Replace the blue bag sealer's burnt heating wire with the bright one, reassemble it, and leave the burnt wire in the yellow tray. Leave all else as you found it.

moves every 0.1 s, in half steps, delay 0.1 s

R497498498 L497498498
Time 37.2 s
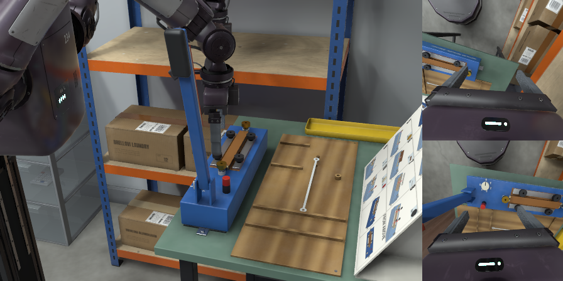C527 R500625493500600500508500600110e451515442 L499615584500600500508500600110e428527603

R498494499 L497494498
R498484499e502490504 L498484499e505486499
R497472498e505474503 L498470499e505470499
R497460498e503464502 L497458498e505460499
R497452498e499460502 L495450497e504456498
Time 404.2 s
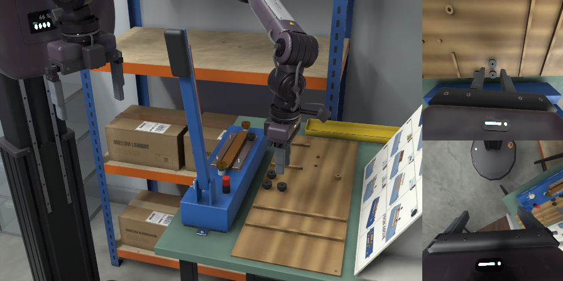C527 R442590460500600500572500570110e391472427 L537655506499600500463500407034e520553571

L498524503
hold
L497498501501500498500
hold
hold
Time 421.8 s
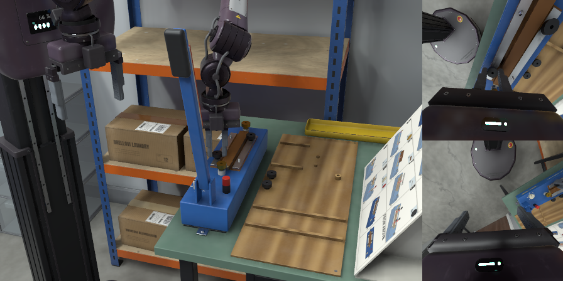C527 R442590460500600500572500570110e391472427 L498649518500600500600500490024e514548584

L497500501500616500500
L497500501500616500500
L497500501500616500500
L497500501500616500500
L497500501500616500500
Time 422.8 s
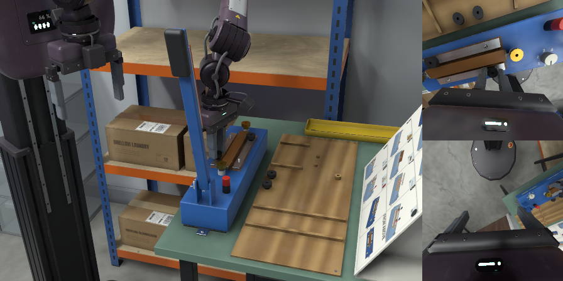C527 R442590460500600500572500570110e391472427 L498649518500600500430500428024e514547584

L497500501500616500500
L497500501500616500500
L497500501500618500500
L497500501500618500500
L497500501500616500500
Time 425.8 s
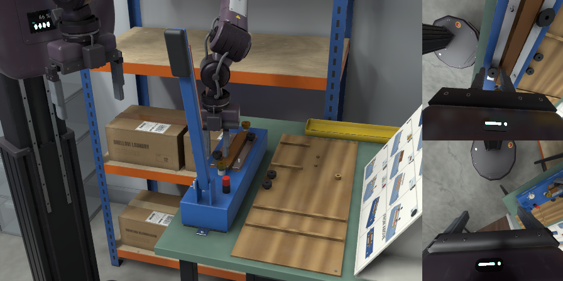C527 R442590460500600500572500570110e391472427 L498649518500600500600500498033e514548584

L497500501500384500500
L497498501500384500480
L497498501500384500500
L497498501500394500500
L498498499500434500500
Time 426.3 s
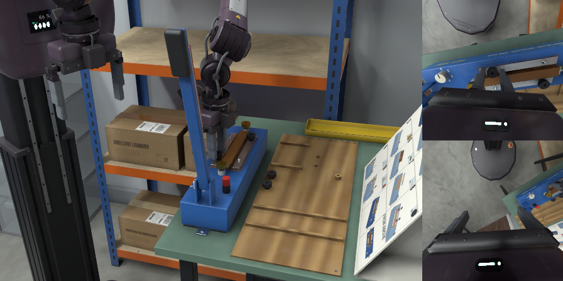C527 R442590460500600500572500570110e391472427 L498649519500600500546500589024e514548584

hold
hold
L497498501500500500500
hold
hold
L497498501500550500500
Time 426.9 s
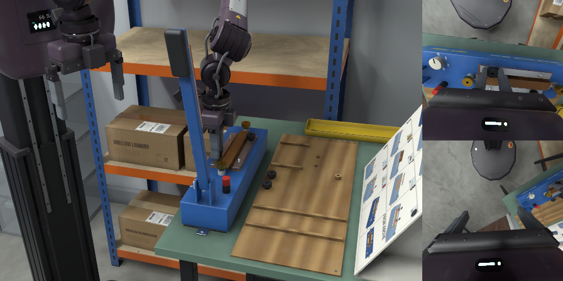C527 R442590460500600500572500570110e391472427 L498649518499600500528500596023e513548584

L497498501500600500500
L497498501500614500500
L498498499500616500500
L498498499500616500500
L498498499498616499500
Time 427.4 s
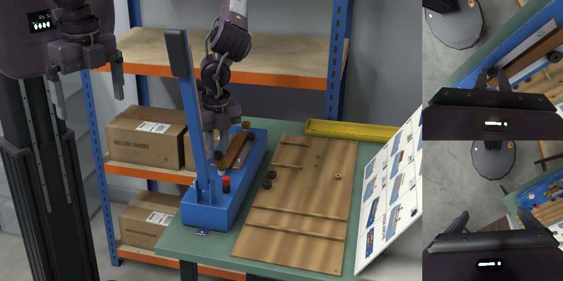C527 R442590461500600500572500570110e391472427 L498649519499600500594500534023e514548584

L497498501498616499500
L497498501500616500500
L497498501500616500500e504496493
L497498501500616500500
L497498501500616500500
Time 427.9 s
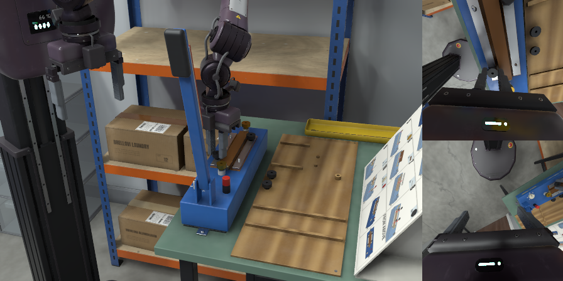C527 R442590460500600500572500570110e391472427 L498649519500600500572500430023e514548584

L497498501500616500500
L497498501500616500500
L497498501500616500500
L497498501500616500500
L497498501500616500500
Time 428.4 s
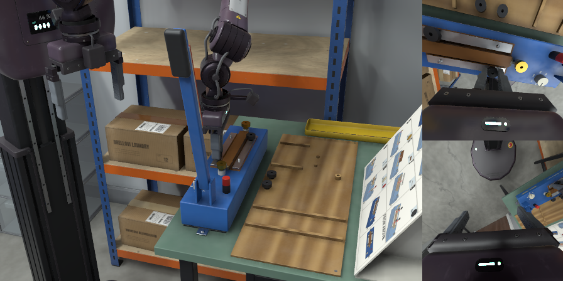C527 R442590460500600500572500570110e391472427 L498649518500600500468500405023e514548584

L497498501500616500500
L497498501500618500500
L497498501500616500500
L497498501500616500500
L497498501500616500500
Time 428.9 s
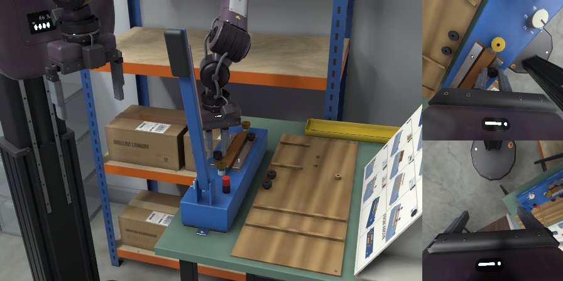C527 R442590460500600500572500570110e391472427 L498649518500600500401500487023e514548583

L497498501500616500500
L497498501500616500500
L497498501500612500510
L497498501500594500500e505492496
L497498501500566500500
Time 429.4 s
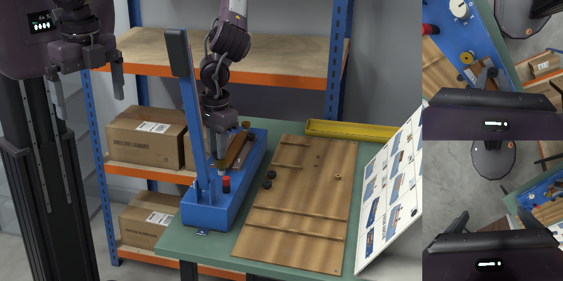C527 R442590460500600500572500570110e391472427 L498649518500600500442500582023e514548584

L497498501500510500500
L497500501500456500500
L498498499500418500500
L498498499500394500500
L497498501500384500500
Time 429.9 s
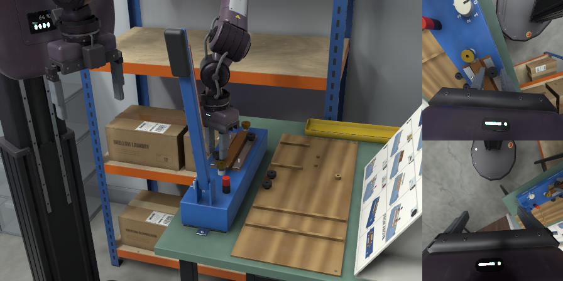C527 R442590461500600500572500570110e391472427 L498649518500600500423500564033e514547583

L497498501500384500500
L498498499500384500500
L497500501500384500500
L497500501500384500500
L497498501500384500500
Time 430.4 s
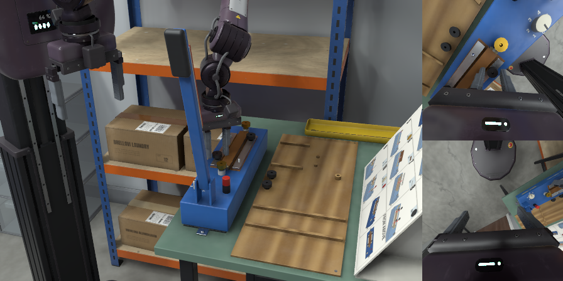C527 R442590460500600500572500570110e391472427 L498649519500600500409500458033e514547584

L497498501501384498500
L498498499501384498500
L497498498500384500500
L497498501500384500500
L497498501500384500500
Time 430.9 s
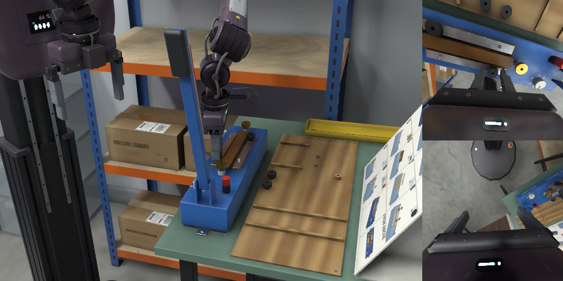C527 R442590460500600500572500570110e391472427 L498649518500600500499500400033e514548584

L497500501500384500500
L498500499500384500500
L497498498500384500500
L496498500500384500500
L497498501500384500500e501498494
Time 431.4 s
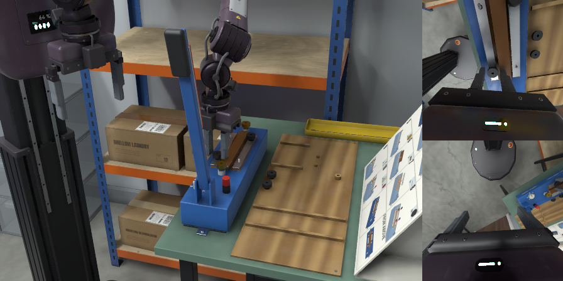C527 R442590460500600500572500570110e391472427 L498649518500600500589500455033e514548584

L497498501500386500500
L498498499500384500500
L497500501502384501500
L497498501500384500480
L497498501500384500500
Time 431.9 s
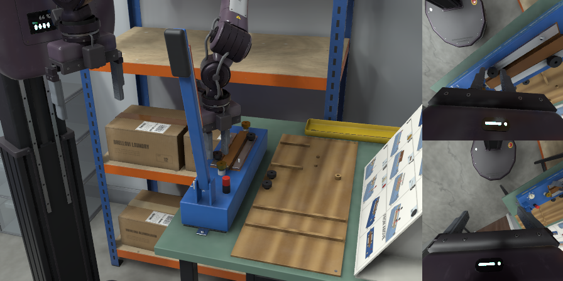C527 R442590460500600500572500570110e391472427 L498649518499600500579500561033e514548584

L497498501500392500500
L498498499500434500500
L498500499500478500500
L497500501
hold
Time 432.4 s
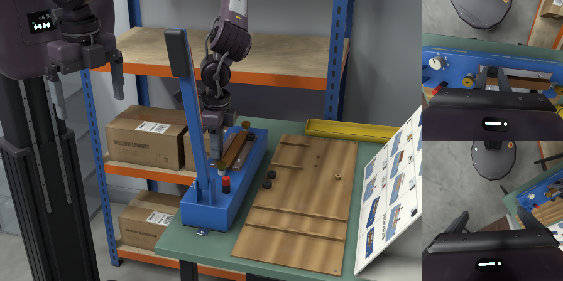C527 R442590460500600500572500570110e391472427 L498649518499600500527500596023e513548584

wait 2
L497500501501550498500
L497500501501600498500
L497500501500612500500
L497500501500610500500
L497500501500610500500
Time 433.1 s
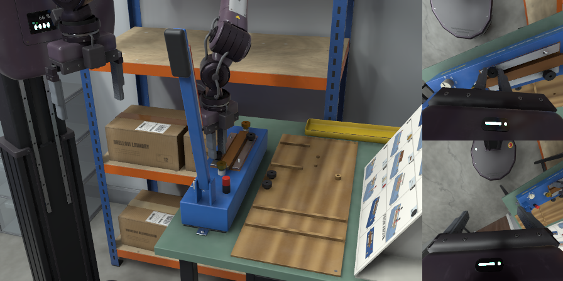C527 R442590460500600500572500570110e391472427 L498649518500600500577500564023e513548584

L497500501500610500500
L497500501500610500500e504496493
L497500501500610500500
L497500501500610500500
L497500501500610500500
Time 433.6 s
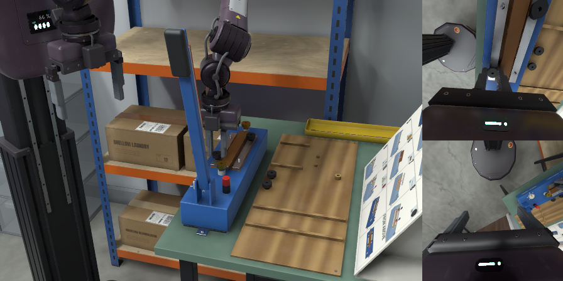C527 R442590460500600500572500570110e391472427 L498649519500600500593500464023e514548584

L497500501500610500500
L497500501500610500500
L497500501500612500500
L497500501500610500500
L497500501500610500500
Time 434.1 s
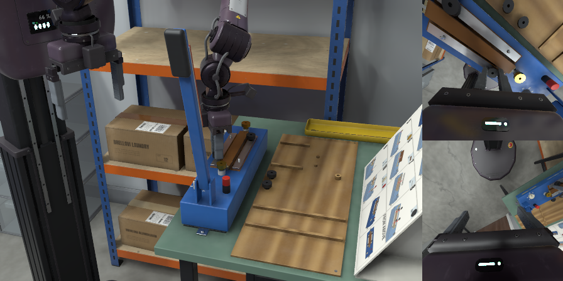C527 R442590460500600500572500570110e391472427 L498649518500600500513500401023e514548584

L497500501500610500500
L497500501500610500500
L497500501500610500500
L497500501500610500500
L497500501500610500500
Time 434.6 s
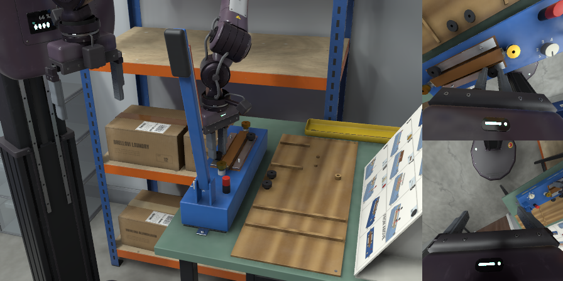C527 R442590460500600500572500570110e391472427 L498649518500600500420500440022e514548584

L497500501500612500500
L497500501500608500500
L498500499500584500500
L498500499500556500500
L497500498500530500500
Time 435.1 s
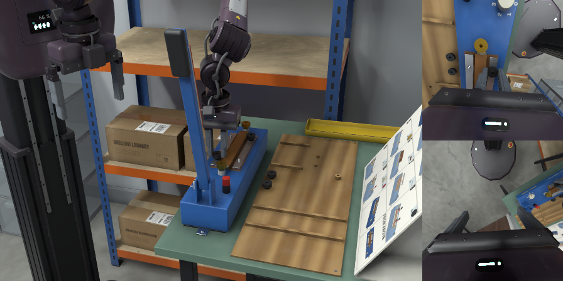C527 R442590461500600500572500570110e391472427 L498649519500600500405500532022e514548584

hold
hold
L497498501499502502511
hold
L497498501500502500500
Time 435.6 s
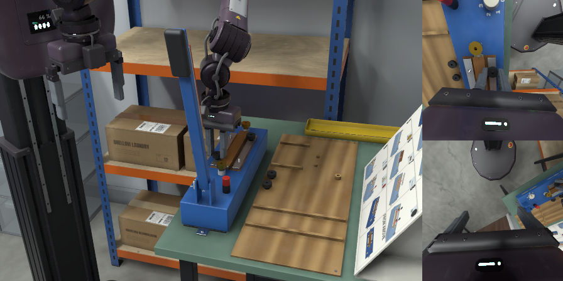C527 R442590460500600500572500570110e391472427 L498649519500600500410500543023e514548584

hold
hold
hold
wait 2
L498478499500492500500
L505458496500476500500
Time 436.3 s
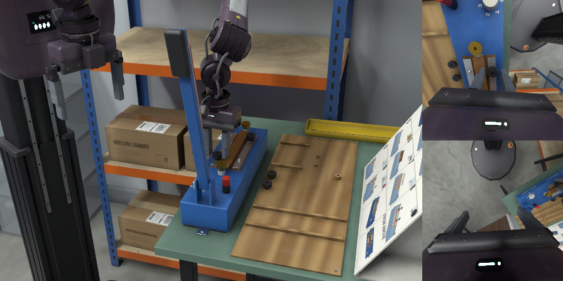C527 R442590460500600500572500570110e391472427 L498649519500600500410500544034e514548584

L534458490501444498500
L564468482501414498500
L587484474500402500500e513498482
L599498469500398500500
L590516472500396500500
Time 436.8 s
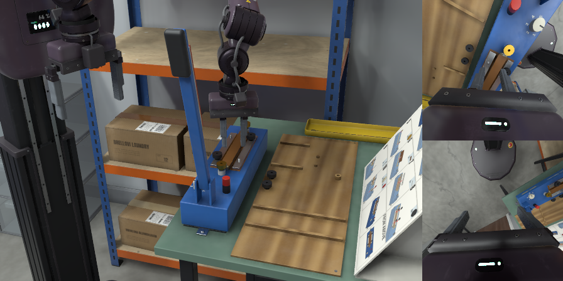C527 R442590461500600500572500570110e391472427 L511641515500600500401500485034e515545583

L568536479500398500500
L540558486501402498500
L516574496501410498500
L503566499499438497500
L497546501499468497500
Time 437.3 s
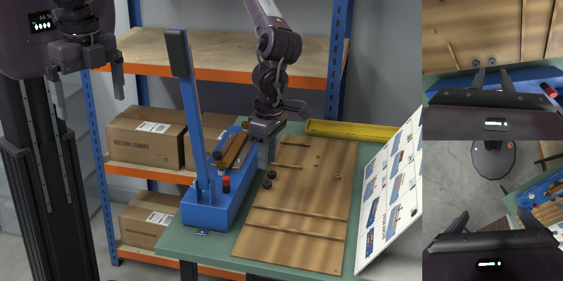C527 R442590460500600500572500570110e391472427 L528653509499600500456500410034e518553575

L497522501499486497500
hold
L497498501500500500500
hold
L498500499
L498510499
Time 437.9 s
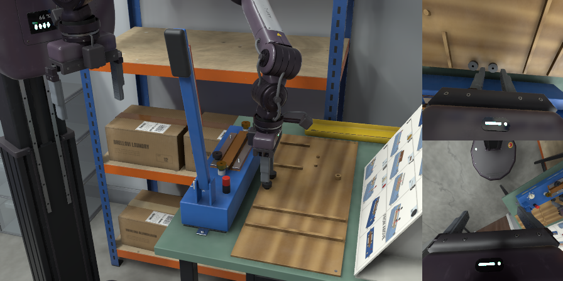C527 R442590460500600500572500570110e391472427 L529660509500600500470500405034e518555574

L497522501
L497526501
L496522500
hold
hold
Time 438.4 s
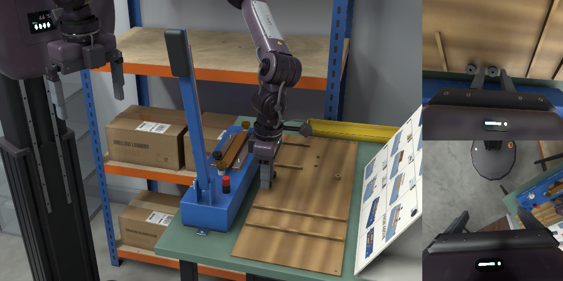C527 R442590460500600500572500570110e391472427 L529665509500600500470500405034e518558572

L498498499
L498500499500500500479
hold
hold
hold
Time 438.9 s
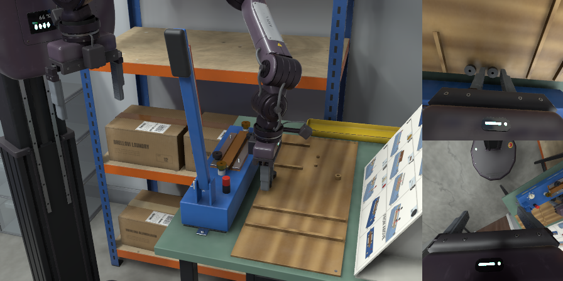C527 R442590460500600500572500570110e391472427 L529666509500600500470500405033e518558572

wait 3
L497498501
hold
hold
L497478501
L497458501500494500500
L497452501500458500500
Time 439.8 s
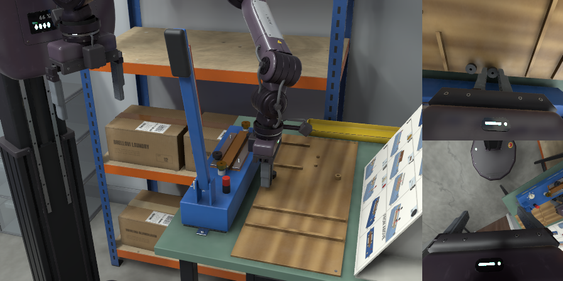C527 R442590460500600500572500570110e391472427 L529663509500600500470500404024e518557573

L496454500500422500500
L497454501501404498500
L498452499500400500500
L500452500500398500500
L497454501502396501500
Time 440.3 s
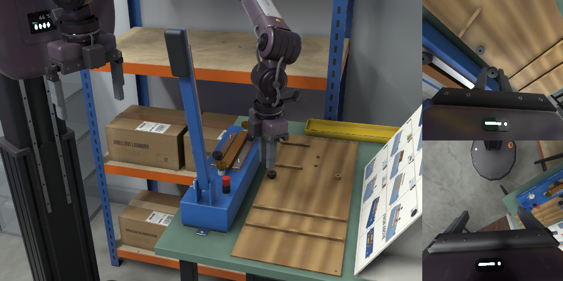C527 R442590460500600500572500570110e391472427 L529650509500600500547499412024e517553577

L490458501502396501500
L486464504500398500500
L477474508500396500500e499486506
L467484509500396500500
L459490511500396500500
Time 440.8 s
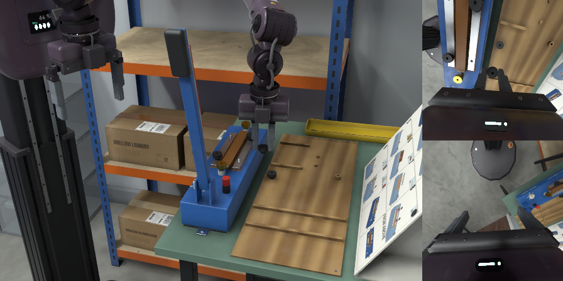C527 R442590460500600500572500570110e391472427 L525641510500600500600500493024e517549579

L454496512500398500500
L454498512500398500500
L455500511499398502500
L464512509499400502500
L480522507500406500500
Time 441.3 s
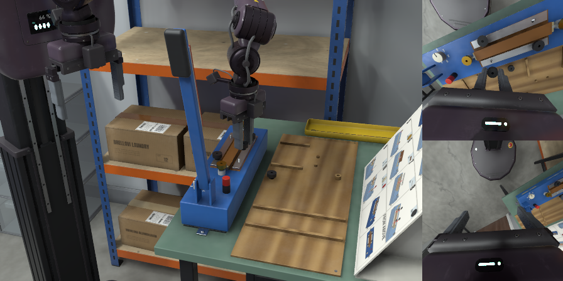C527 R442590460500600500572500570110e391472427 L513640514500600500561500579024e515547583

L489526503500430500500
L495522501500458500500
L497512501500480500500
hold
hold
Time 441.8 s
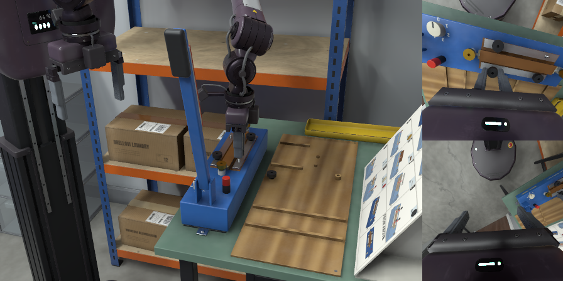C527 R442590460500600500572500570110e391472427 L512646514499600500518500598024e514549583

hold
L498500499
L498502499
L497504498
L497504498
L497504501
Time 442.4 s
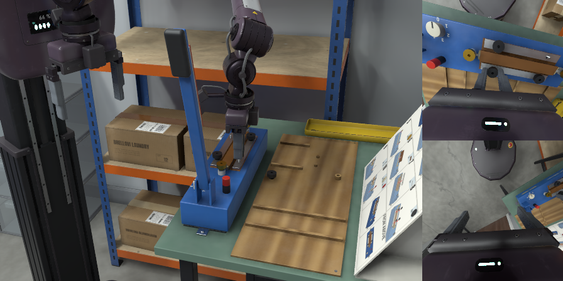C527 R442590460500600500572500570110e391472427 L512647514499600500519500598024e515550582

L497506501
L497506501
L497506501
hold
hold
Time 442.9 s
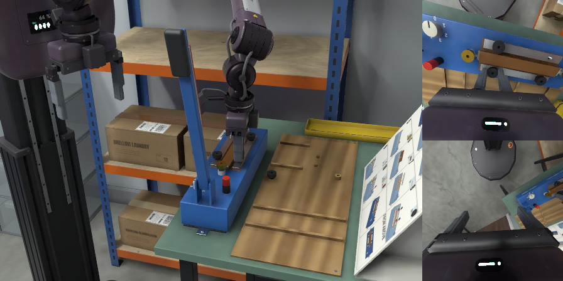C527 R442590461500600500572500570110e391472427 L512649514500600500519500598024e515551582

L497500501500550500500
L497502501500600500500
L497500501500614500500
L497500501500616500500
L497500501500618500500e505494496
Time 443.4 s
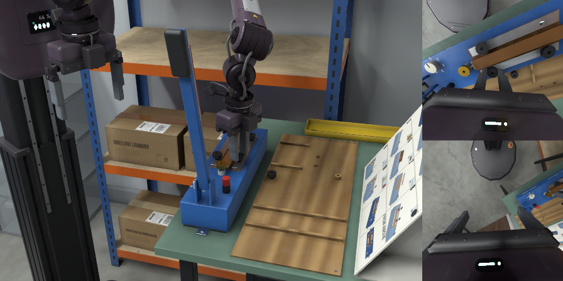C527 R442590460500600500572500570110e391472427 L512649514500600500578500563024e515551582

L497500501500616500500
L497500501500616500500
L497500501500616500500
L497500501500616500500
L497500501500618500500
